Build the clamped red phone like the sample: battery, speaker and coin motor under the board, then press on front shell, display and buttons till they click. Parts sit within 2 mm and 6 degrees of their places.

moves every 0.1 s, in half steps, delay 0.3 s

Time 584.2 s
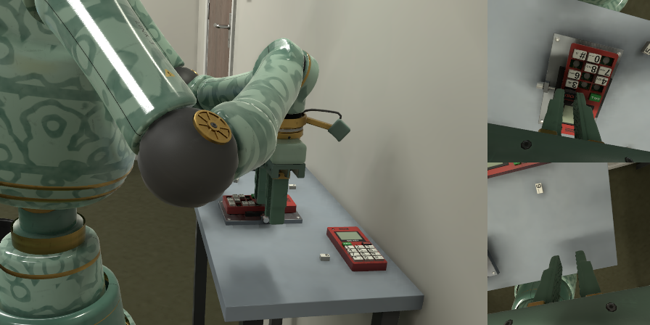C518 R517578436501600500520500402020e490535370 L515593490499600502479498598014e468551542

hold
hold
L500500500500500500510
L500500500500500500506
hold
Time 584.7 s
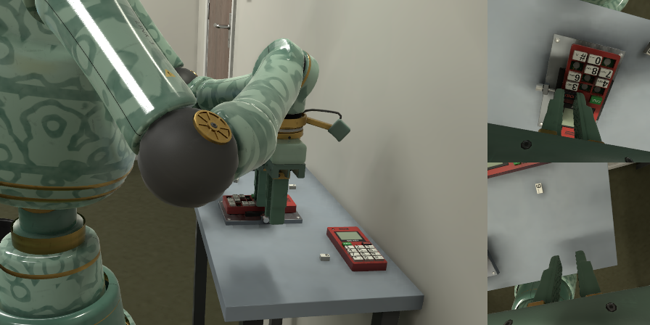C518 R517578436501600500520500402020e490535370 L515594490499600502479498598014e468552542

hold
L499494502
L499484502
L495482507
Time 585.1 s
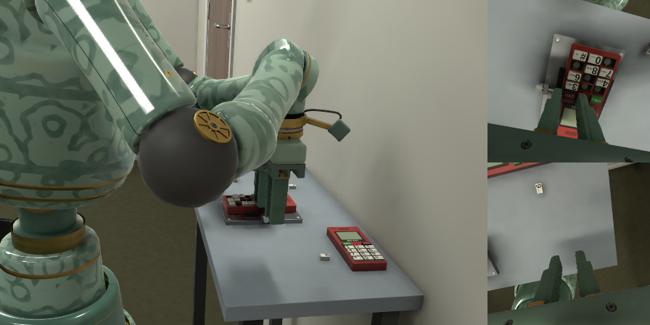C518 R517578436501600500520500402020e490535370 L515594490499600502479498598020e468552541

L488490519500498500500
L489502521
L493512512
L497520503
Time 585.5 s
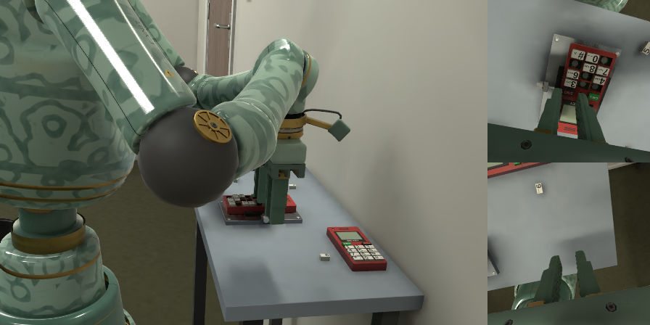C518 R517578436501600500520500402020e490535370 L514592490499600502479498598020e468551543

L498522499e486512492
L500524500
L500524500
hold
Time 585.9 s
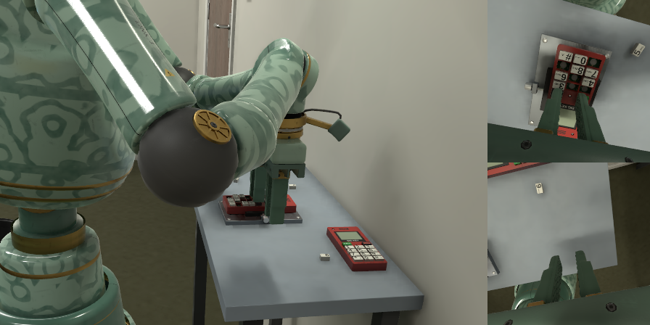C518 R517578436501600500520500402020e490535370 L513593493500600501478499598019e466552545

hold
L499492502
L497466503
L493462512499496497500
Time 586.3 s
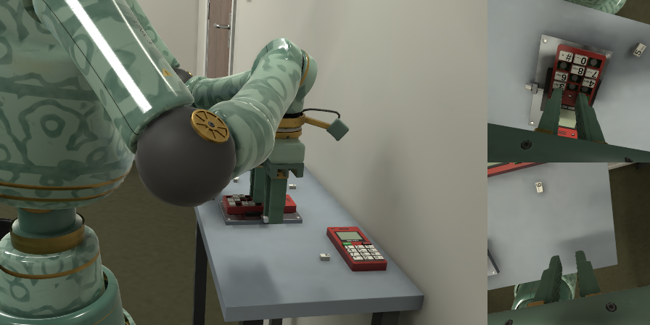C518 R517578436501600500520500402020e490535370 L513594493500600501479499598019e466553544

L480478528499490497503
L460490559500480500503
L443492587499470502500e467482605
L435494601499466502500e451478614
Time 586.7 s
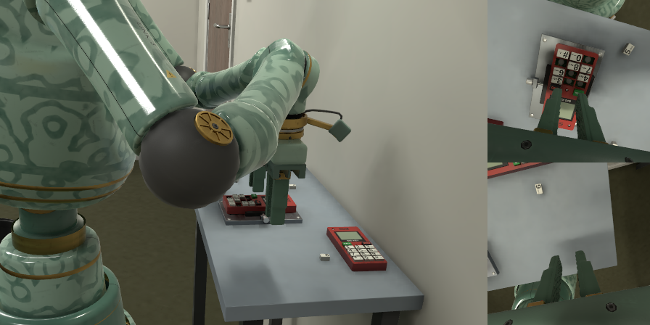C518 R517578436501600500520500402020e491535370 L511588495500600501476499597020e467552547

L432500602501466503500e430484601
L433510600501466503500
L437518595502468501500
L449518576502474501500
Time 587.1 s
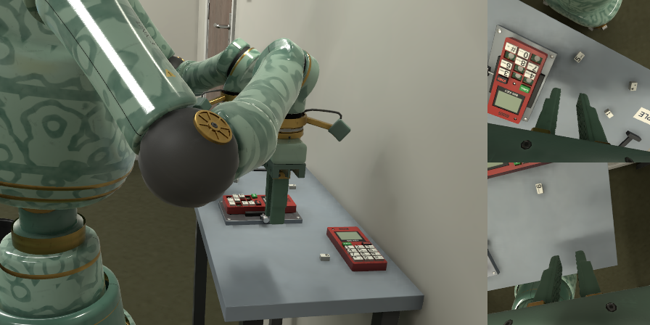C518 R517578436501600500520500402020e490535370 L499587514500600501455500589023e459549566

L466512551502482501500
L483506525
hold
hold
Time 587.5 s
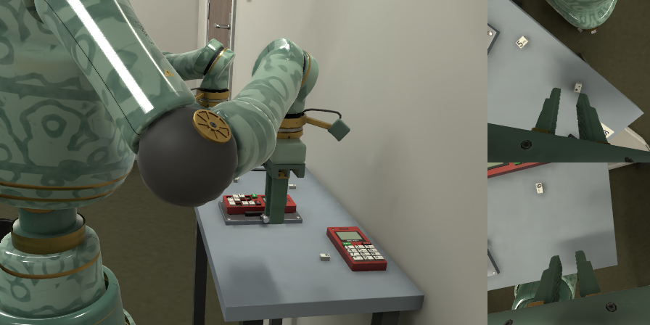C518 R517578436501600500520500402020e490535370 L487590532500600501437499578023e441546583

hold
hold
L498520499e487514490
L498540499500498500500
L498540499
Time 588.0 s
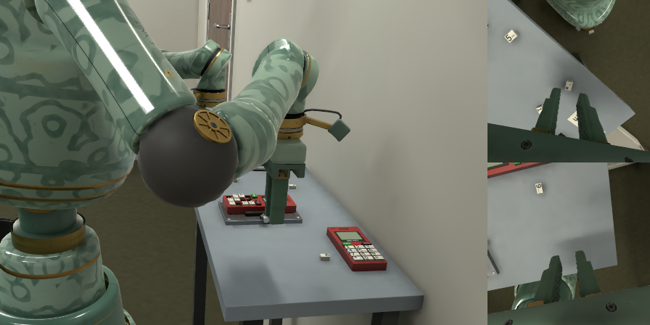C518 R517578436501600500520500402020e490535370 L485590534500600502436498577023e438544586

L499530502
L500518500
hold
L500502500
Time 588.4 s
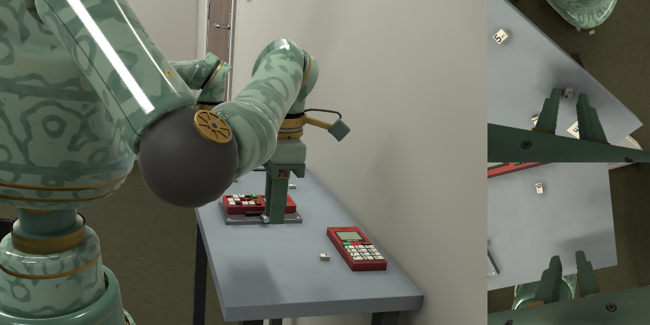C518 R517578436501600500520500402020e491535370 L485597534499600502435498576023e435547583

hold
hold
hold
hold
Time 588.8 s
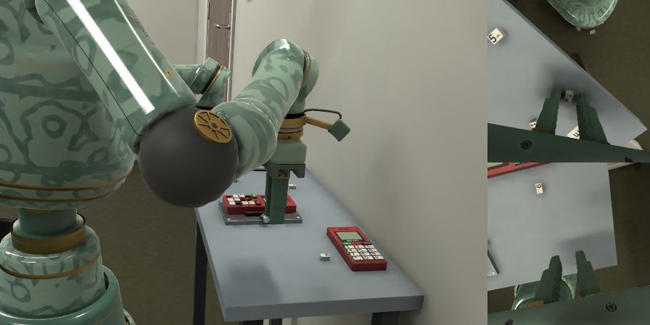C518 R517578436501600500520500402020e491535370 L485599534500600502435498576023e434548583

L500498500500500500493
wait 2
L498500499500500500494
hold
L498500499500500500497
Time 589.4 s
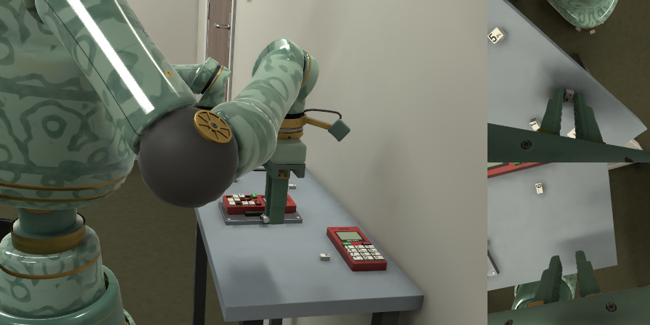C518 R517578436501600500520500402020e491535370 L485599534500600502435498576016e434548583

hold
L500500500500500500497
L500488500500500500497
L499470502500500500497
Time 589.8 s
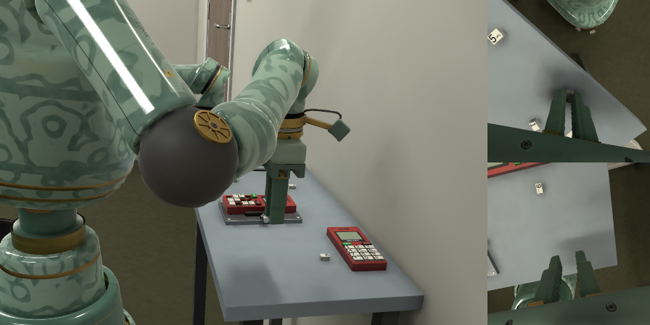C518 R517578436501600500520500402020e491535370 L485599534500600502435498576009e434548583

L503458493500494500500
L508452475500480500497
L519458443499456502500
L534472402497424501500
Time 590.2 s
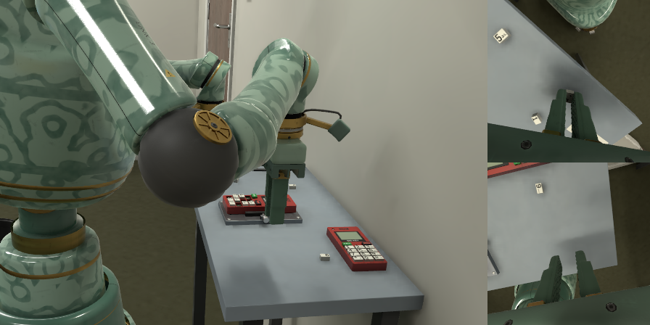C518 R517578436501600500520500402020e491535370 L485595534500600502435498576009e435547584

L544488378500402500500e598522409
L546500372500396500500e589520394
L539506386500408500500e566512404
L527508418498432499500
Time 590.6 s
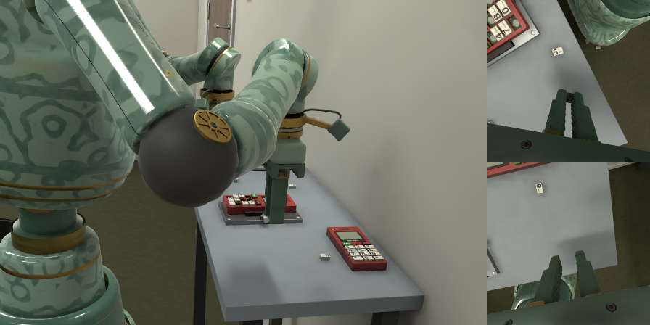C518 R517578436501600500520500402020e491535370 L491588518500600501409499541009e449548577

L515506452498460499500
L505504483498482499500
hold
hold
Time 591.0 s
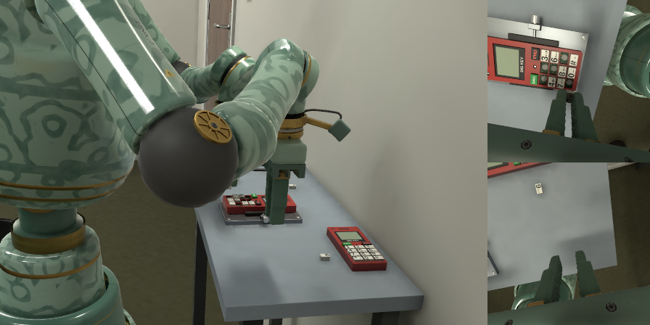C518 R517578436501600500520500402020e490535370 L499589498499600502401500486009e464550557

L500500500
hold
hold
hold
L497506501
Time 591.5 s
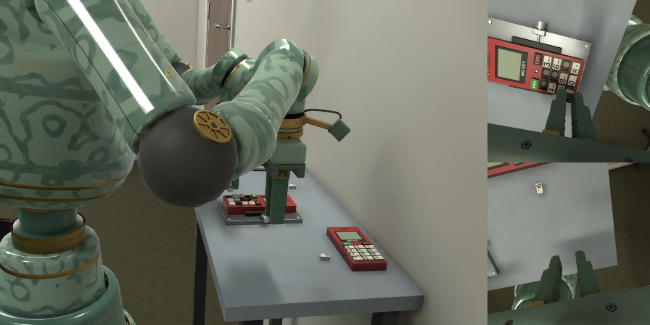C518 R517578436501600500520500402020e490535370 L499590495500600501402500479009e465551555

L497514501
L500514500
L500512500
L500510500
L500508500
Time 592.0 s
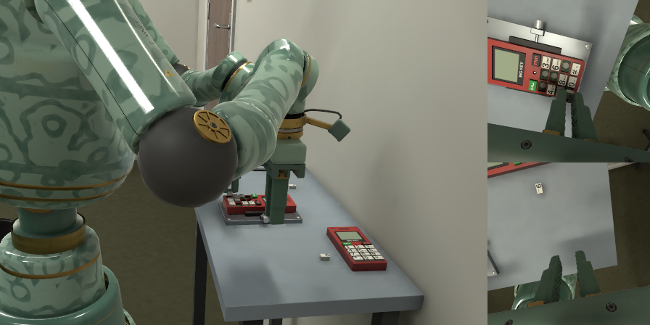C518 R517578436501600500520500402020e490535370 L499591496500600501402500479009e464552555

hold
hold
hold
hold
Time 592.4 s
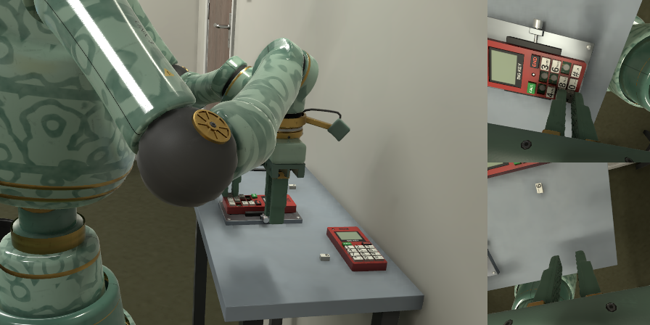C518 R517578436501600500520500402020e490535370 L500593496500600501402500479009e462552554

L499500497
hold
hold
L500500500
L500502500
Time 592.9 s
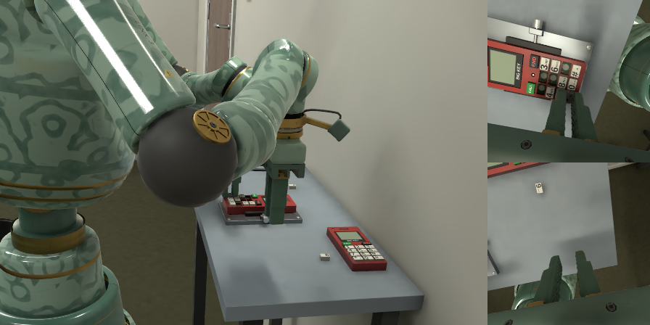C518 R517578436501600500520500402020e490535370 L500594495500600501402500479009e462552554

hold
hold
hold
L500502500500500500506
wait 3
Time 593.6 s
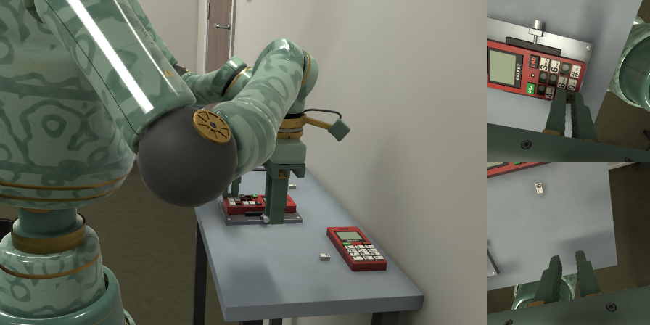C518 R517578436501600500520500402020e490535370 L500594495500600501402500479009e462552554

L500496500
L500488500
L506486502
L517492505500498500500
L520502504e501502492
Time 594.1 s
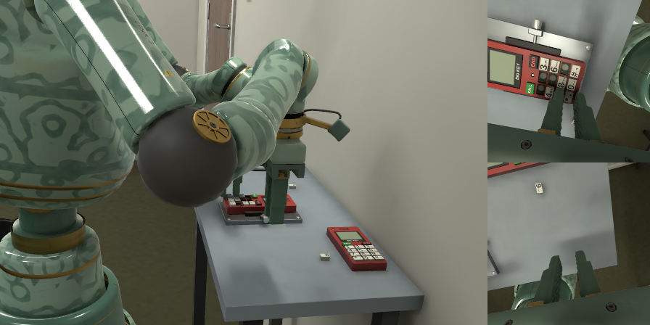C518 R517578436501600500520500402020e490535370 L499593495500600501402500479015e463552554

L510512502
L500520500
L500522500
L498522499
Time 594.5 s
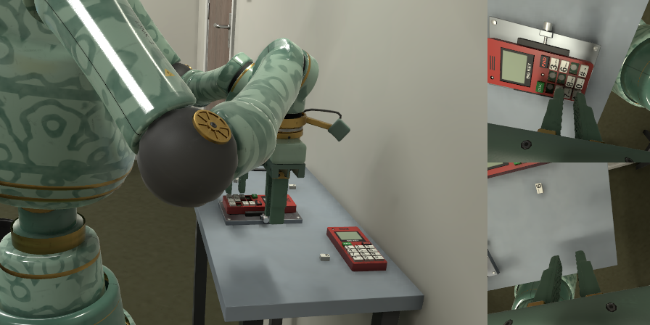C518 R517578436501600500520500402020e490535370 L502592496500600501402500478015e464551554

hold
hold
hold
hold
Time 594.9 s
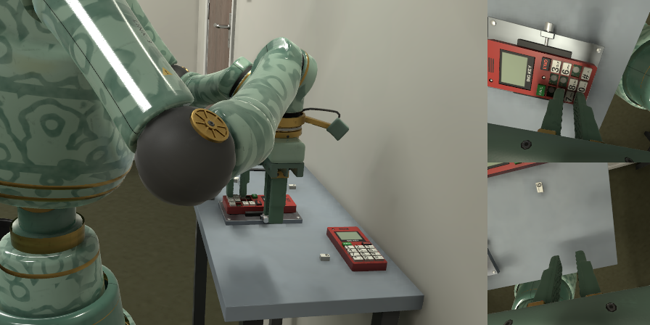C518 R517578436501600500520500402020e490535370 L503594496500600501402500478015e463552553

L499492502
L497466503
L492464508499504497500
L480484518500510500512
